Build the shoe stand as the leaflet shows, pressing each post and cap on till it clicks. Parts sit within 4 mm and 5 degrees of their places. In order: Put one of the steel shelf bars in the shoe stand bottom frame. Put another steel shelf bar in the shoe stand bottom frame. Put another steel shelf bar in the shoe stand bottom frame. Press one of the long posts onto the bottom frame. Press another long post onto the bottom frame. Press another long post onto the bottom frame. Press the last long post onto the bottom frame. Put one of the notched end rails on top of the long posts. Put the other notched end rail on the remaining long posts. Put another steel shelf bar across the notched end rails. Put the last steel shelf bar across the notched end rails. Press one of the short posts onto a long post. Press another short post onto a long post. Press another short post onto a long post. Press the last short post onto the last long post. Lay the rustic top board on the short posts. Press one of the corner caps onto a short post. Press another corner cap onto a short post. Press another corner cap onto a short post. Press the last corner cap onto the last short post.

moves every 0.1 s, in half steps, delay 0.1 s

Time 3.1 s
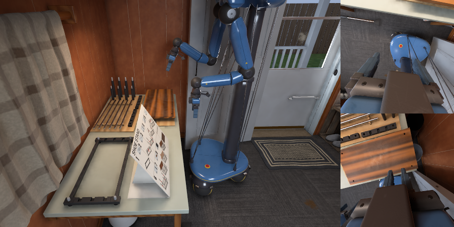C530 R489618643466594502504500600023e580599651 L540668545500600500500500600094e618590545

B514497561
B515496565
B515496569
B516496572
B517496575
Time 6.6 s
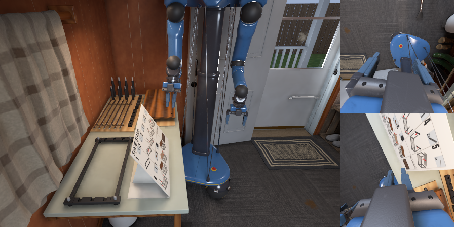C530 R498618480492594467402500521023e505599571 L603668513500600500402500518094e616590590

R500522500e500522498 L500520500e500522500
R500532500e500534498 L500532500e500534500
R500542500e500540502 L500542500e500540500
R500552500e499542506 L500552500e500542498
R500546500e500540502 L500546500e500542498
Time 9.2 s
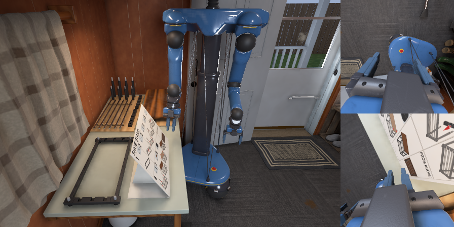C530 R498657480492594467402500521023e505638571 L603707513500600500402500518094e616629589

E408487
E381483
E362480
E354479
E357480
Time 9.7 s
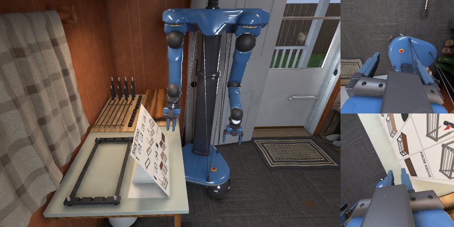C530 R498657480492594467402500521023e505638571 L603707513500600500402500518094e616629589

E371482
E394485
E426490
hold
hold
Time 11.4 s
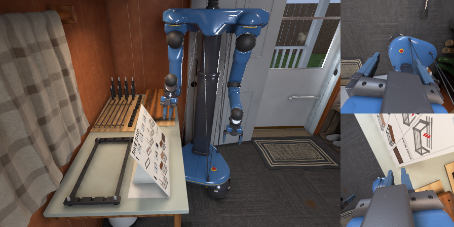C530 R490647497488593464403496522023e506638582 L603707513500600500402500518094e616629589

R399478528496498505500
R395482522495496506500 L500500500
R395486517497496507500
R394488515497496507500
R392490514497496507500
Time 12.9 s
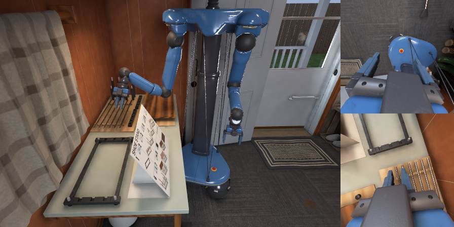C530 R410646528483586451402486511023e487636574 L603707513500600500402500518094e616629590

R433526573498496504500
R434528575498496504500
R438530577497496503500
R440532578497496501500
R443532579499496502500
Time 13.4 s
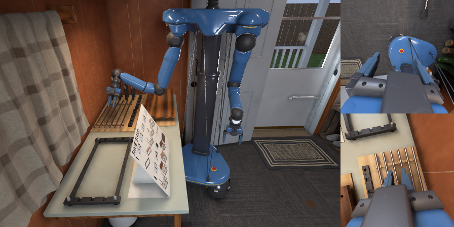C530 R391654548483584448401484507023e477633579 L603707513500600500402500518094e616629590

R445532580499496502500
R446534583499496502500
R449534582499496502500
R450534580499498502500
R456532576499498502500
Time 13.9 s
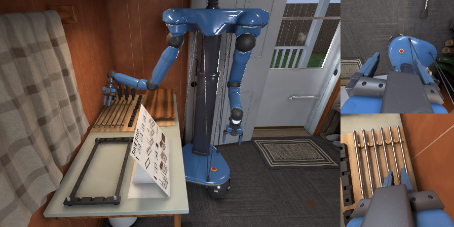C530 R376664571485582445401484502023e464628587 L603707513500600500402500518094e616629590

R468522556499498502500
R480512535
R490506517
R496504509
R498502504500500500500
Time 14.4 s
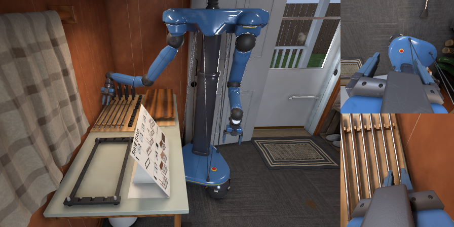C530 R369669582485582444401483501023e455621594 L603707513500600500402500518094e616629590

hold
hold
R500498500
hold
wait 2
R495518497
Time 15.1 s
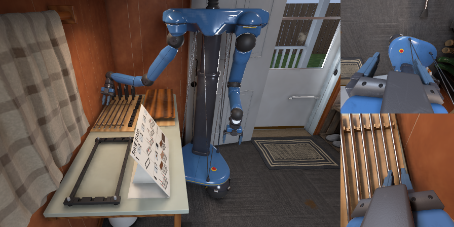C530 R369669583485582444401483501023e454621594 L603707513500600500402500518094e616629590

R491536496
R490542489
R491540482
R493534481502498501500
R496524485
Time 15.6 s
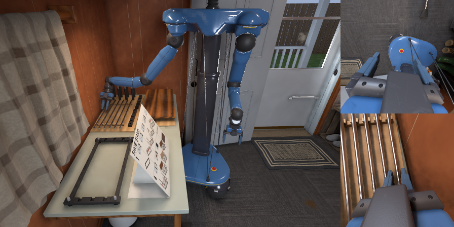C530 R366678580485582444401483501023e452620594 L603707513500600500402500518094e616629590

R498512490
hold
hold
R501500503500502500477
hold
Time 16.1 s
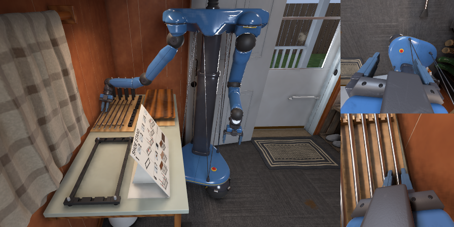C530 R366681578485582445402483500023e451619593 L603707513500600500402500518094e616629590

R500500500
hold
hold
hold
hold
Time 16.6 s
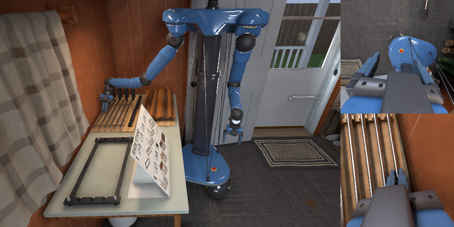C530 R366681578485582445402483501010e451619593 L603707513500600500402500518094e616629590

hold
R500480500
R502460496
R509456476
R518462451498498499500
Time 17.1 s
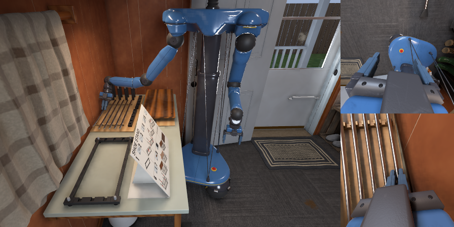C530 R366675577485582445402482501010e452620592 L603707513500600500402500518094e616629590

R526476426499498497500
R531486409500500496500
R534492403
R535494401497498497500
R535494401498498495500
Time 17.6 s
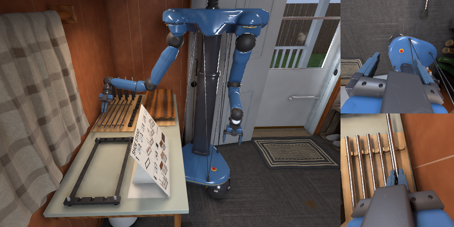C530 R374671554487583445401485500011e461626583 L603707513500600500402500518094e616629590

R536494404
R536496404499498497500
R537498402499498497500
R537498402500498496500
R536500404
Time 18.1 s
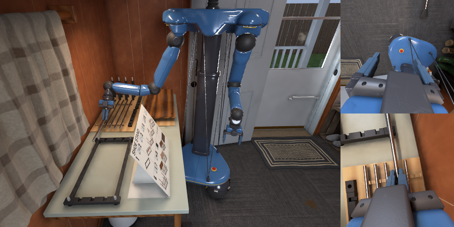C530 R385670527491583445401489499011e468630574 L603707513500600500402500518094e616629590

R536500404499500497500
R538502405498500495500
R538502405
R537502402499498497500
R537502402499498497500
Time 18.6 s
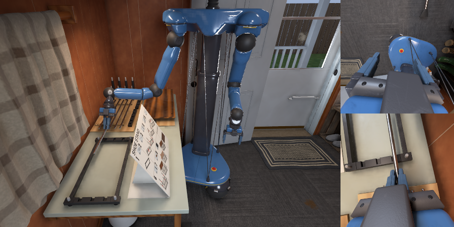C530 R395671500494583445400492499011e471630566 L603707513500600500402500518094e616629590

R534502403500500496500
R532502402500500496500
R529500403499498497500
R528498403499498497500
R524498401500500496500
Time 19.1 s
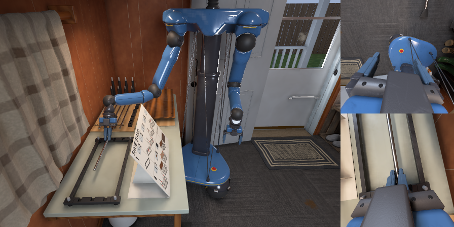C530 R404671473498583445400496498011e470627554 L603707513500600500402500518094e616629590

R520498399500500496500
R518496400
R516498408499498497500
R515504421
R508512451499500497500
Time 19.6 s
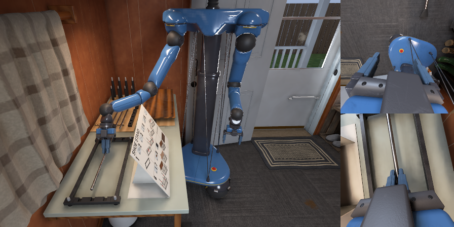C530 R410672445501584445400499497011e465616537 L603707513500600500402500518094e616629590

R503520479
R500518496
R500510500
hold
hold
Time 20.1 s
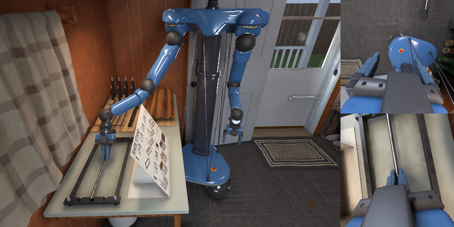C530 R411676440502583445400500497011e462611531 L603707513500600500402500518094e616629590

hold
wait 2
R498504504
R497508505502500501500
R498508504
R499508502
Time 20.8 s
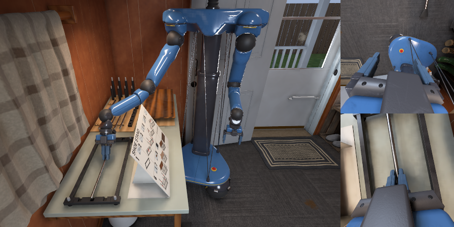C530 R411677441501584445400500497011e462610531 L603707513500600500402500518094e616629590

R500508500
R500506500
R500504496
R499502493
R500504496
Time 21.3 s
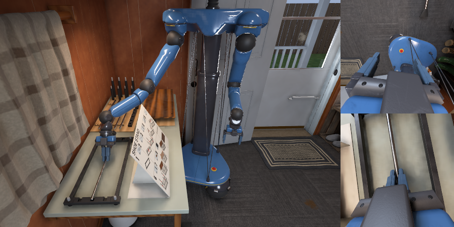C530 R411679440501584445400500497011e461609530 L603707513500600500402500518094e616629590

R500510500498500499500
R501510503
R501506503497500501500
R500504500
R500502500
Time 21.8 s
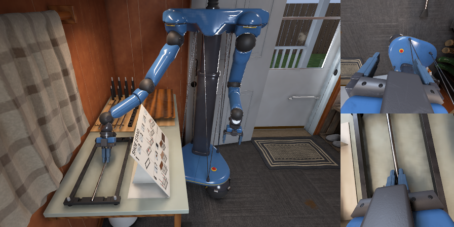C530 R411681440501583445400500497011e461608530 L603707513500600500402500518094e616629590

hold
hold
R503502508
R508502515
R510502522
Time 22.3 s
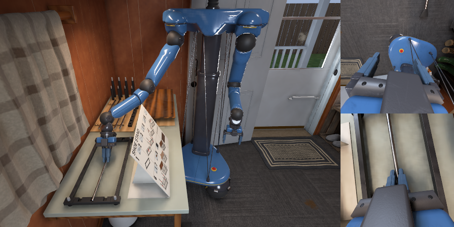C530 R411681441501583444400499497011e461609531 L603707513500600500402500518094e616629590

R513502528
R514502531
R516502532
R515500534
R516500532
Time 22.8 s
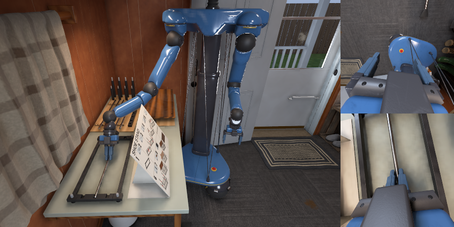C530 R413681445501582443400499497011e466616536 L603707513500600500402500518094e616629589

R513500528
R512500527
hold
R503502512
R501500507
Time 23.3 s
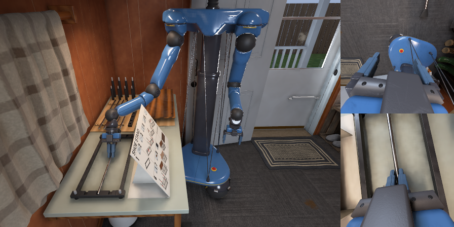C530 R415681449501582443400499497011e469621541 L603707513500600500402500518094e616629590

hold
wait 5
R499502506503498499518
hold
hold
hold
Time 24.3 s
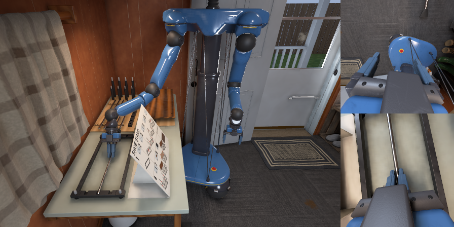C530 R415681450502582443400500497018e468620541 L603707513500600500402500518094e616629590

R500498500502500501500
hold
hold
hold
R501490507
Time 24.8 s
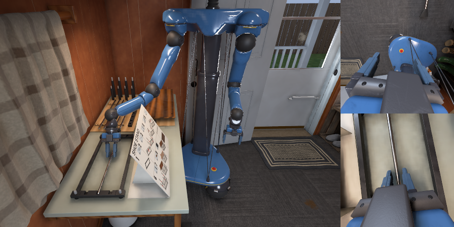C530 R415681450502583444400500497029e468620541 L603707513500600500402500518094e616629590

R500472520
R493464543
R485468570
R478478591
R472488599
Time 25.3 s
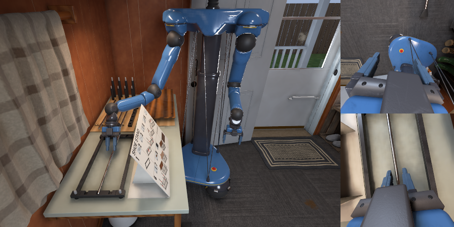C530 R413675460501583444400500497029e471625547 L603707513500600500402500518094e616629590

R468496602500502500494
R468496602
R468496602
R471496601
R470496603
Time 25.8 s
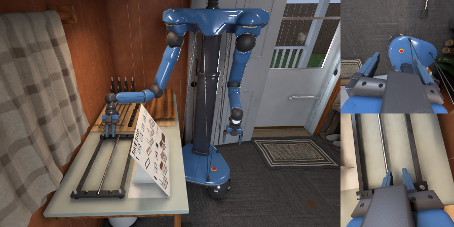C530 R404672488501583444400500498028e473630561 L603707513500600500402500518094e616629590

R468496602
R469496600500502500500
R468496602
R468496602
R468496602
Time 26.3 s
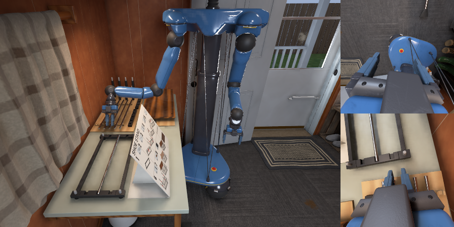C530 R396671517500583444400500499023e472631571 L603707513500600500402500518094e616629590

R470496603
R470496603501502498500
R469496600
R469496600
R470496603
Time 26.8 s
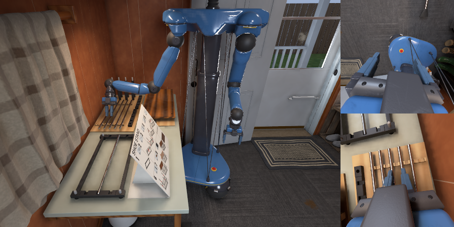C530 R387670545501583444400500500023e466629580 L603707513500600500402500518094e616629590

R470494603502502501500
R469496600
R470496598
R476496581
R484498554
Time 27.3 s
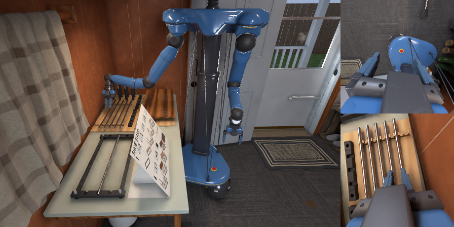C530 R378669574500583444400500501023e456623590 L603707513500600500402500518094e616629590

R490498531
R495498515
R498498508
hold
R500500500
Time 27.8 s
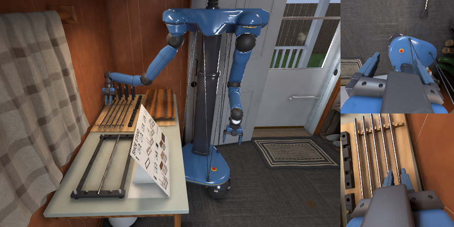C530 R375669583500583444400500501023e452619595 L603707513500600500402500518094e616629590

hold
hold
hold
R501516489
R500532476
R501540470500502500500
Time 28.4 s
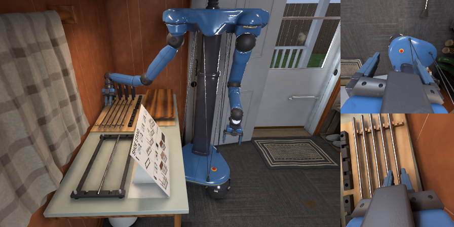C530 R375671581500583444400500501023e452620594 L603707513500600500402500518094e616629590

R500542471
R500538476
R500526480
R501514489
hold
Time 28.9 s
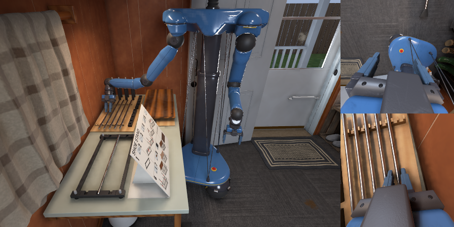C530 R375681574499583444400500501023e453620591 L603707513500600500402500518094e616629590

hold
R500498500499500502477
hold
R500500500500500500500
hold
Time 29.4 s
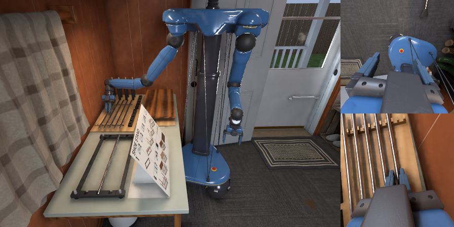C530 R375681574499583444400499501012e453621591 L603707513500600500402500518094e616629590

hold
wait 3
R502480501
R502460496
R507454475
R515458449499500502500
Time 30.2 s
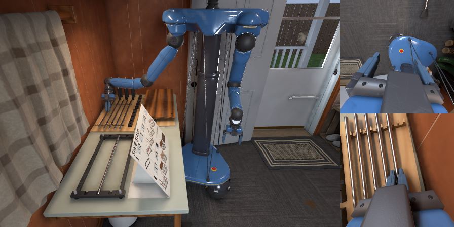C530 R375677574499583444400500502011e454621591 L603707513500600500402500518094e616629590

R522472424500498504500
R525484408500498504500
R528490401498498504500
R528492401498500504500
R526494402498500504500
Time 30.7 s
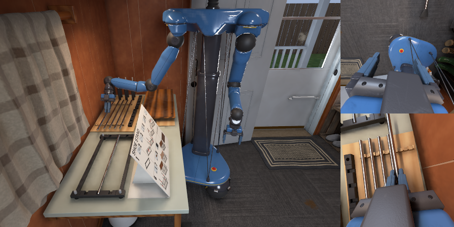C530 R381670553497583445400496500011e463627582 L603707513500600500402500518094e616629590

R527496400498498504500
R527498400499498506500
R526500402
R526502402498500504500
R525502399497500505500
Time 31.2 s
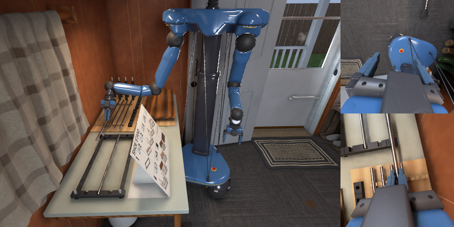C530 R389669525494583444400492500011e471631573 L603707513500600500402500518094e616629590

R524504401499498506500
R524506401500498504500
R522506400498500504500
R522504400498500504500
R522504400500498504500
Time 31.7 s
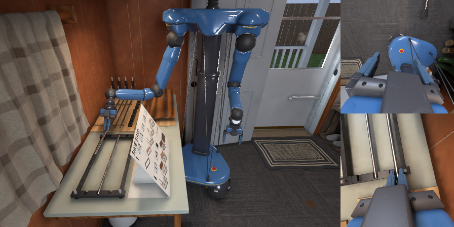C530 R396671497490582444401488500011e473631564 L603707513500600500402500518094e616629590

R522504400499498506500
R518502400499500506500
R515502401500500504500
R510498399500498504500
R505496399500498504500
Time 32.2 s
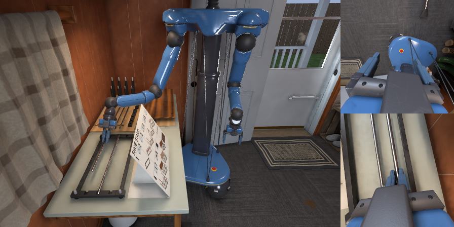C530 R402672468487582444401483499011e471627552 L603707513500600500402500518094e616629590

R497494406498500504500
R492498421498500504500
R491508452500500504500
R496518480
R498516495
